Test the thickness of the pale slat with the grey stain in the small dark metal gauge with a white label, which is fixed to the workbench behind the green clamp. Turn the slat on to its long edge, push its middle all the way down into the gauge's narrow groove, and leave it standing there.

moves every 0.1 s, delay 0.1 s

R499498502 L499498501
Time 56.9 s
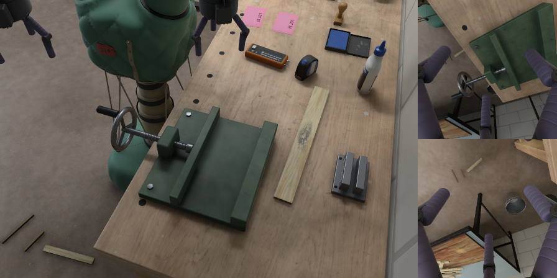C552 R404620404500600500594500466102e382549488 L504634425500600500594500466102e507534504

L501499502
L503499502
L512503504
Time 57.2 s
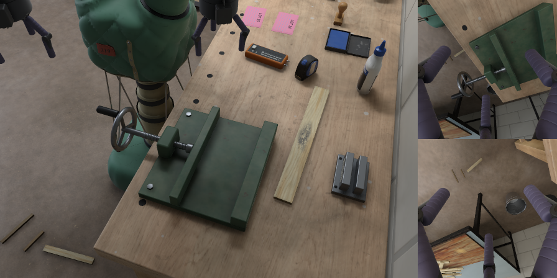C552 R404620404500600500594500466102e382549488 L504634425500600500594500466102e507534504

L523509505500501500500
R500499501 L537517507
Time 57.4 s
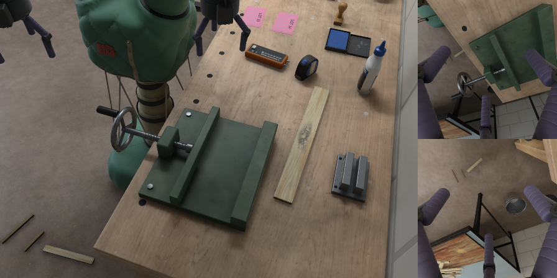C552 R404620404500600500594500466102e382549488 L505634426500600500594500466102e507534504

R500499501 L548525509
L556530511499502499500
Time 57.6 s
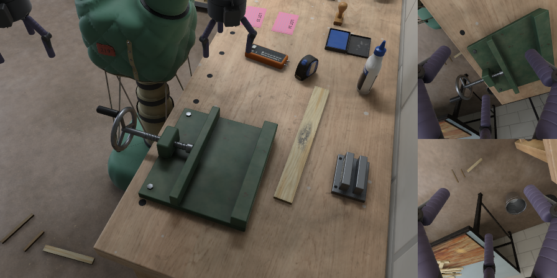C552 R404620404500600500594500466102e382549488 L509636426500600500594501465102e507534504

L560534512500502499486
L562535512500502499500
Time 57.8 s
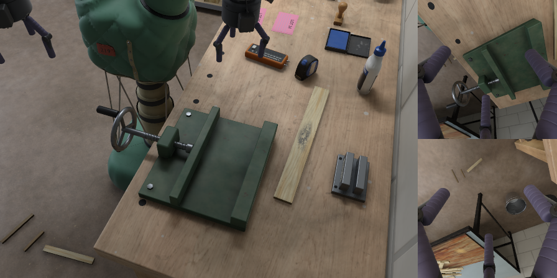C552 R404620404500600500594500466102e382550488 L518641427499600500594501465102e507535502

L562535512
L562535512500502499500
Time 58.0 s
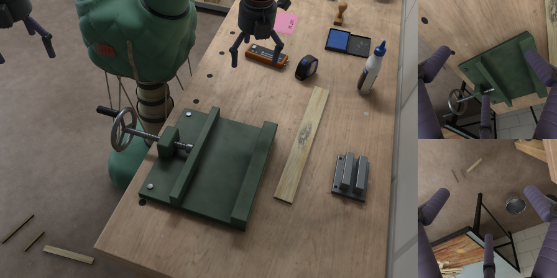C552 R404620404500600500594500466102e382550488 L527647429499600500593501463102e509536499

L562535512
L563535512499502499500
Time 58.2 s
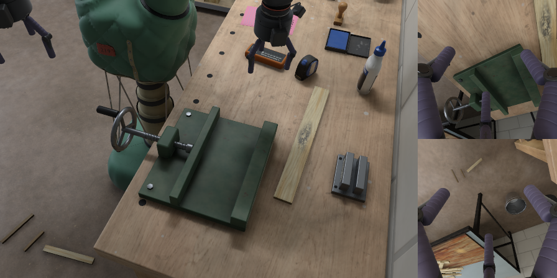C552 R404620404500600500594500466102e382550488 L537652430499600501593501463089e511538495

L563536512
L562536512499502499500
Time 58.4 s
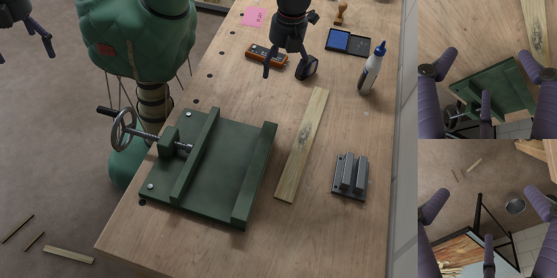C552 R404620404500600500594500466102e382550488 L547658432499600500592501462088e515541491

L561536511
L556536510500502499500
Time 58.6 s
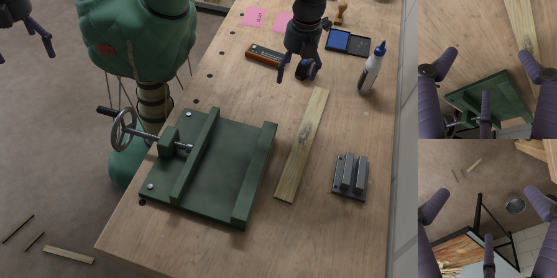C552 R404620404500600500594500466102e382550488 L557664433499600500592501461088e520544488

L548536509
L535533507
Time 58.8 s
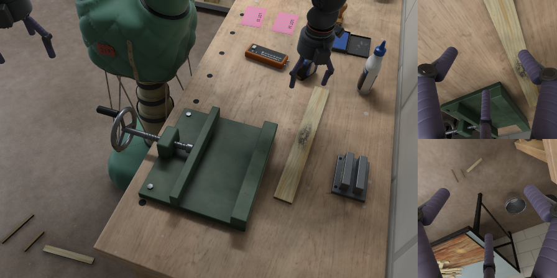C552 R404620404500600500594500466102e382549488 L566670434499600500592501460088e525549484

L521530505
L510522503
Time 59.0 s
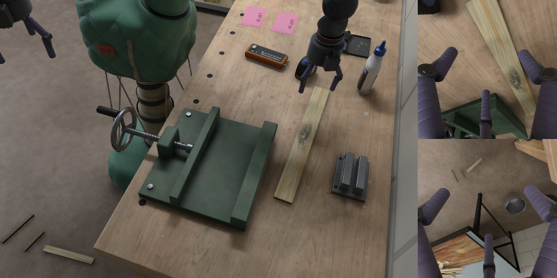C552 R404620404500600500594500466102e382549488 L573675435499600500592501460088e530553482

L504514502
L502507501
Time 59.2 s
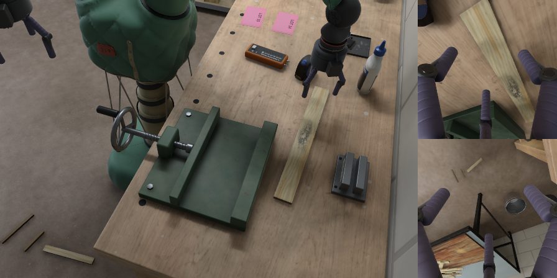C552 R404620404500600500594500466102e382549488 L575680436499600500591501460088e532556480

hold
hold
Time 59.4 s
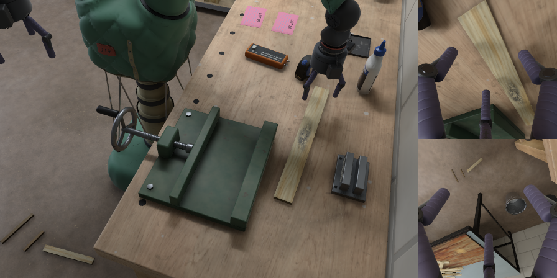C552 R404620404500600500594500466102e382549488 L576682436500600500591500460088e533557480

hold
hold
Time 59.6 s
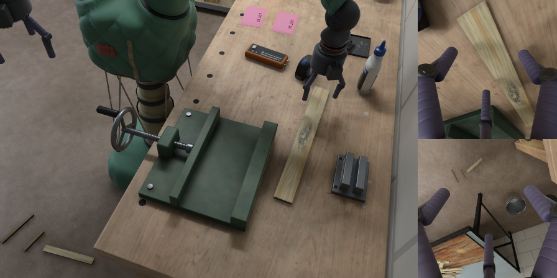C552 R404620404500600500594500466102e382549488 L576682436500600500591500460088e533558480

hold
L498497502
L498496502
hold
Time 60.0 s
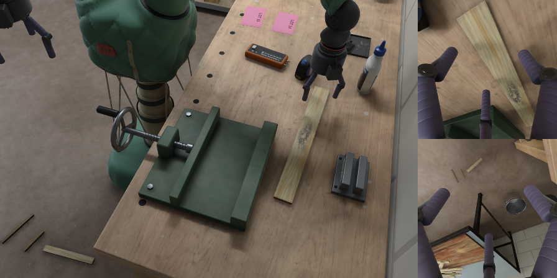C552 R404620404500600500594500466102e382550488 L576682436500600500591500460088e533558480

hold
L499498502
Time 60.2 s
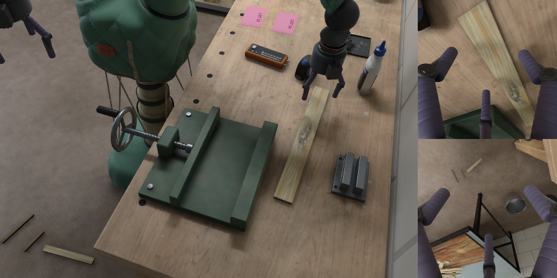C552 R404620404500600500594500466102e382550488 L575682436500600500591500460088e533557480

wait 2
L500500501
L500503500
L500511500500501499500
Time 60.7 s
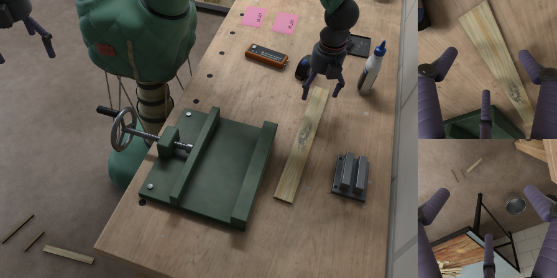C552 R404620404500600500594500466102e382550488 L575682436500600500591500460088e533557480

L500519500
L500524500
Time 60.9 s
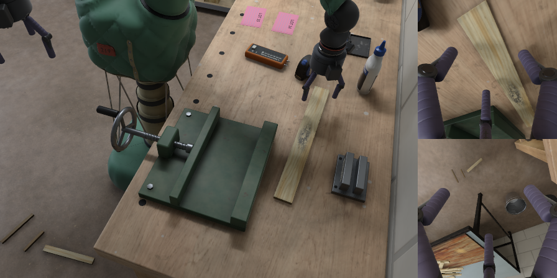C552 R404620404500600500594500466102e382550488 L576683436500600500591500459088e534558479

L500526500
L499521501
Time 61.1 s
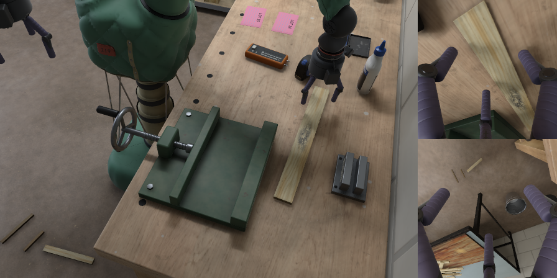C552 R404620404500600500594500466102e382550488 L576687436500600500591500459088e535560478

L499513501
L499506502
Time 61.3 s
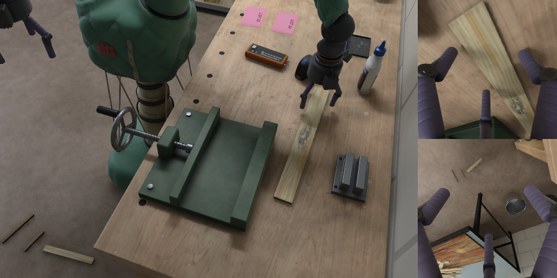C552 R404620404500600500594500466102e382550488 L576691436500600500591500459088e536563477

hold
hold
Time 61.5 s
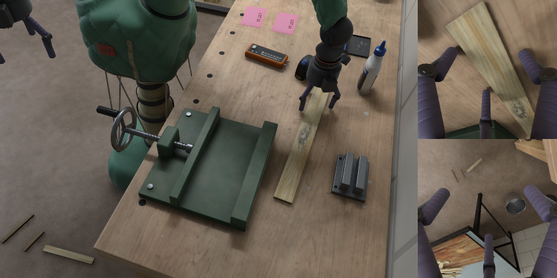C552 R404620404500600500594500466102e382549488 L576693436500600500591500459088e537564476

L500499501500500500460
L499499501500500500460
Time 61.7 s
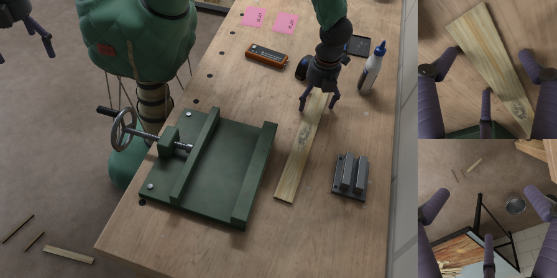C552 R404620404500600500594500466102e382549488 L576693436501600500591499459088e537564476

L499498501500500500460
L499498501500500500460
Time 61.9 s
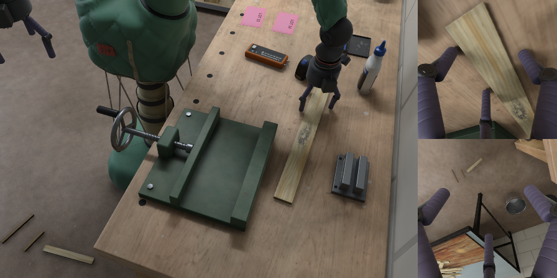C552 R404620404500600500594500466102e382549488 L576693436501600500591500459085e537564476

L499498501500500500460
L499498501500500500490
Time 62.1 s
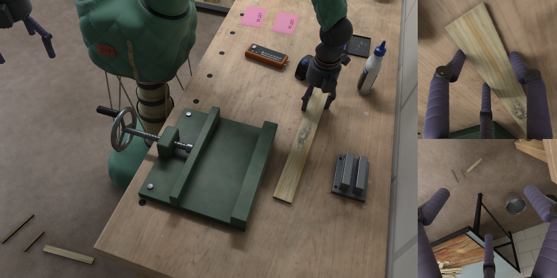C552 R404620404500600500594500466102e382549488 L576693436501600500591500459065e537564476

L500498501500500500490
L500498501500500500490
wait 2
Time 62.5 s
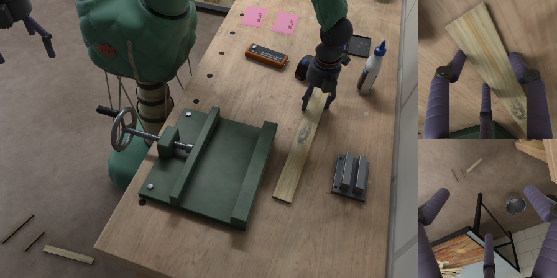C552 R404620404500600500594500466102e382550488 L576693436500600500591500459065e537564476

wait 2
L499496501
L499491501
L499482501
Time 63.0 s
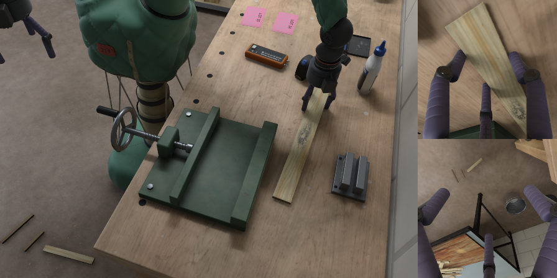C552 R404620404500600500594500466102e382550488 L576693436500600500591500459065e537564476

L499471501499500499500
L500462500497500496500
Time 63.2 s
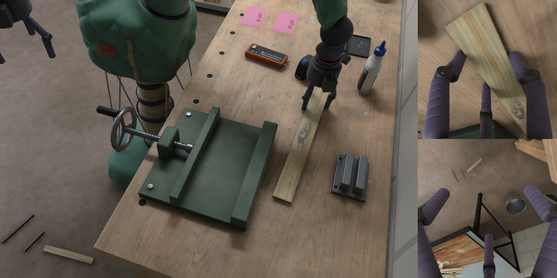C552 R404620404500600500594500466102e382550488 L576692436501600501591500459065e536563476

L500456499496500492500
L500456496494499486500
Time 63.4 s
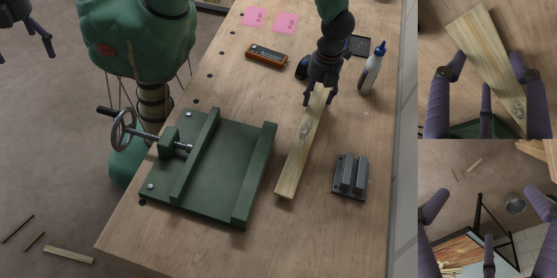C552 R404620404500600500594500466102e382549488 L576687436502600500591498459065e534560478

L501459493492499482500
L504469489490499479500
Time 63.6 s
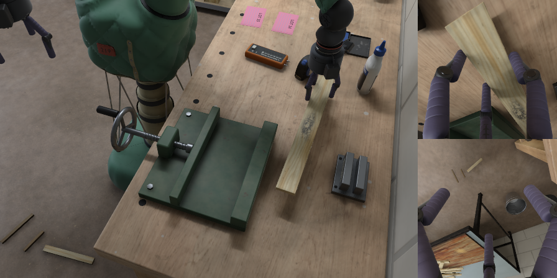C552 R404620404500600500594500466102e382549488 L576680435508600497591492459065e530555481

L507478486490499478500
L510487483490499478500
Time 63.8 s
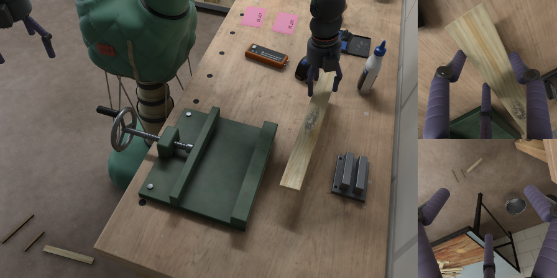C552 R404620404500600500594500466102e382550488 L576674434519598493590480461065e526550484

L511492482490499479500
L512494482490499480500
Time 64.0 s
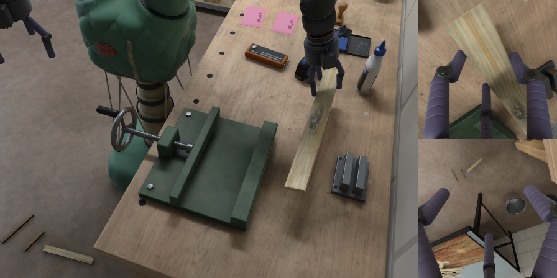C552 R404620404500600500594500466102e382550488 L578672431531595488587467462065e524549485

L513495482490499479500
L514495482490499478500
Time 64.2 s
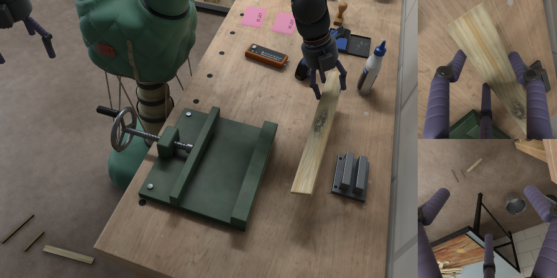C552 R404620404500600500594500466102e382550488 L580672428541590484583456465065e522551486

L515496481490499477500
L516495480490499476500
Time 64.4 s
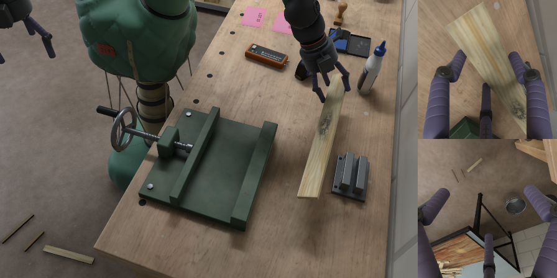C552 R404620404500600500594500466102e382550488 L582671425550584480578446468065e519554486

L517495479490499475500
L517494479489499475500
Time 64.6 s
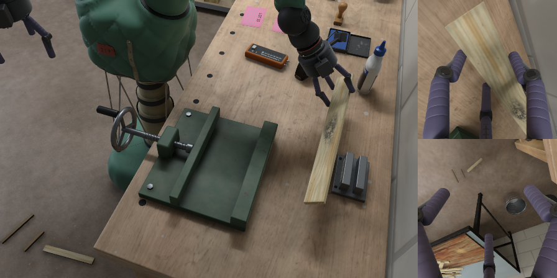C552 R404620404500600500594500466102e382550488 L584671422560576477571435471065e517559487

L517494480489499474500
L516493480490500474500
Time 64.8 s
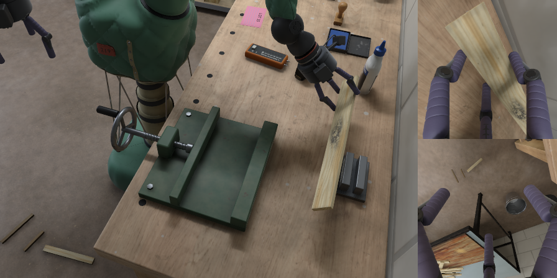C552 R404620404500600500594500466102e382550488 L587671419570566474562425475065e516565486

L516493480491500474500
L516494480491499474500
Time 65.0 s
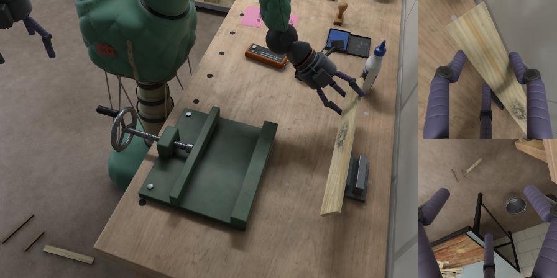C552 R404620404500600500594500466102e382550488 L590670415578555471551416480065e515571484

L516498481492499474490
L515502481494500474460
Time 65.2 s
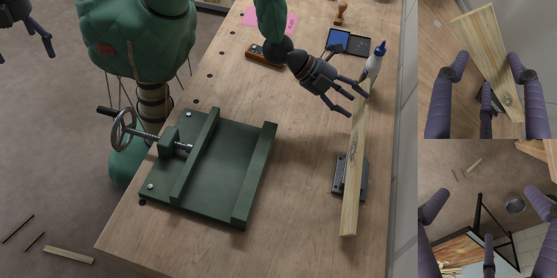C552 R404620404500600500594500466102e382550488 L592669412585542468539409484056e515576482

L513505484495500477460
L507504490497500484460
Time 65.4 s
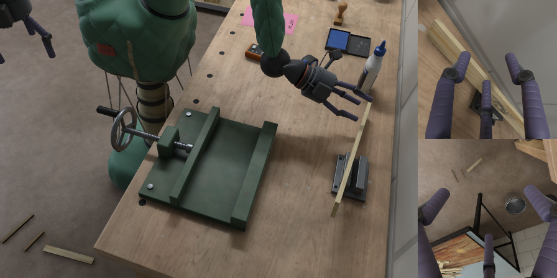C552 R404620404500600500594500466102e382550488 L595670409590529467526404488055e517583478

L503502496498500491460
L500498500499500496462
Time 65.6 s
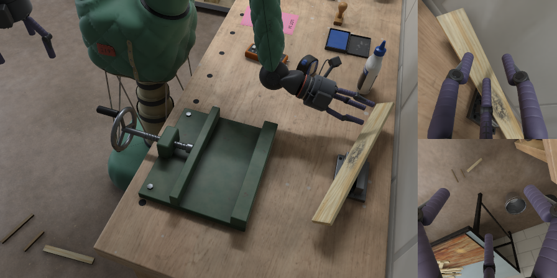C552 R404620404500600500594500466102e382549488 L597671406593518467516402490038e518590474

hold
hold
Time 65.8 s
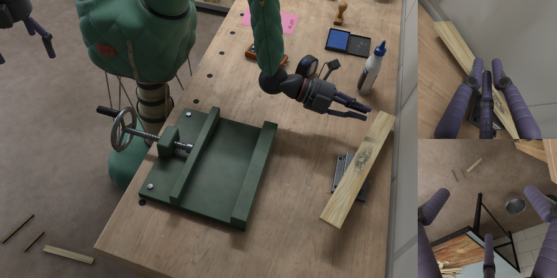C552 R404620404500600500594500466102e382549488 L597671406593515467513401491015e518591474

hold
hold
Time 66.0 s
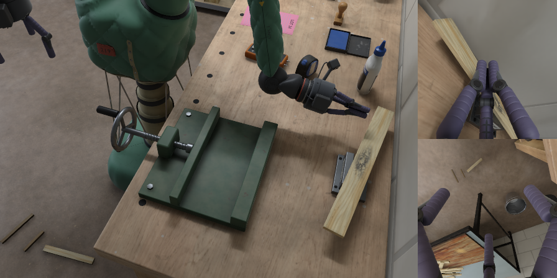C552 R404620404500600500594500466102e382549488 L597671406593515467513401491002e518592474

L499498500500501500540
L497499499499502500540
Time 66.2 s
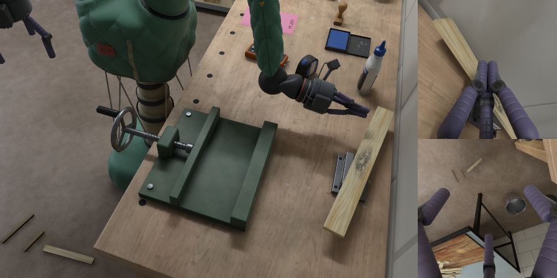C552 R404620404500600500594500466102e382549488 L597671406593515467513401491002e518592474

L494503495499504500540
L491508492498506500540
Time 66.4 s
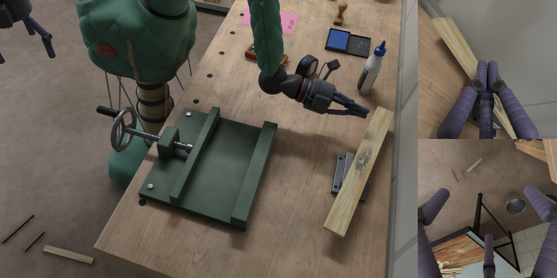C552 R404620404500600500594500466102e382549488 L597671405593515466513401491007e518592474

L489516489497509500540
L488522488497510499535
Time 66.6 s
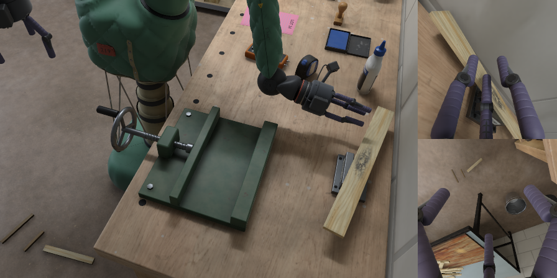C552 R404620404500600500594500466102e382549488 L595673404592515463512401492041e518592474

L490525491497510499500
L493524494498508499500
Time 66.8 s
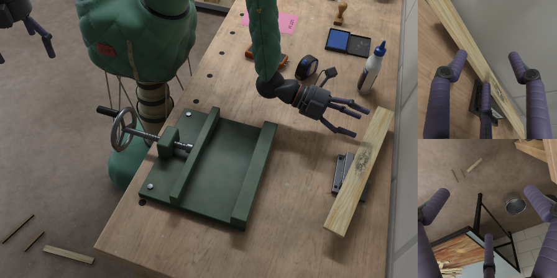C552 R404620404500600500594500466102e382549488 L594677402589514457512401493066e519595473

L496518497498505500500
L498512500499503500500
